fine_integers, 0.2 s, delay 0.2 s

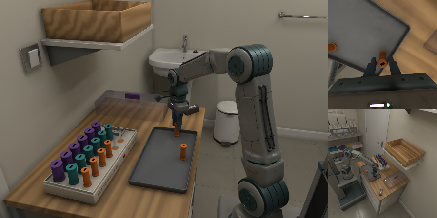R 372 -332 877, 0 0 -100, 55 -84 0, 33. Base. Camera 234 599 1450, 18 -87 -46, -98 -21 1
37236,-33218,87739,-30062,-9005,-11,3283,0,0,0

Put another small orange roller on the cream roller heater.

37181,-33247,87319,-30075,-9009,-18,3283,2,-4,-1
